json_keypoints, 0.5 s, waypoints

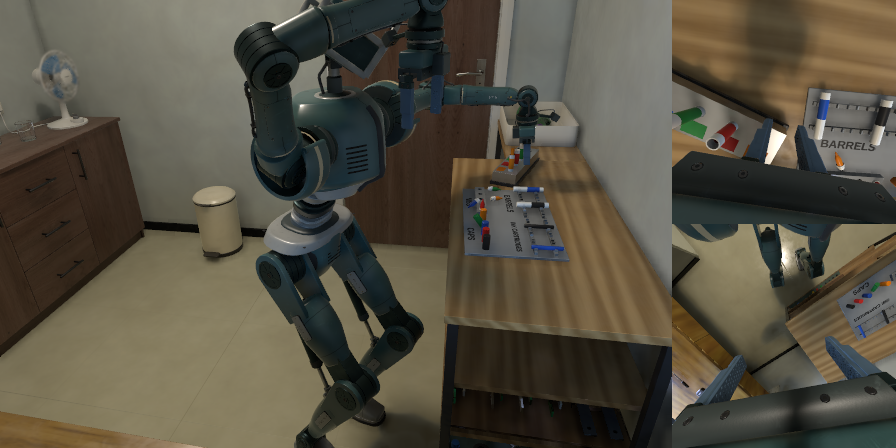R 327 -130 1239, 0 0 -100, 0 100 0, 110. L 337 649 903, 10 3 -99, 27 -96 0, 32. Base. Camera 738 -977 1486, -53 71 -45, 82 58 -5
{"right": {"points": [326.9, -130.3, 1359.5, 327.0, -195.4, 1239.5, 327.0, -65.4, 1239.4]}, "left": {"points": [324.4, 644.8, 1022.3, 343.9, 623.5, 902.9, 329.8, 673.7, 903.0]}, "base": [0.0, 0.0, 0.000]}

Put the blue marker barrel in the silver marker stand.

{"right": {"points": [327.2, -130.5, 1359.3, 327.3, -195.6, 1239.3, 327.2, -65.6, 1239.3]}, "left": {"points": [415.0, 603.4, 980.9, 383.8, 561.4, 869.8, 363.3, 609.4, 869.7]}, "base": [-0.1, 0.0, 0.000]}
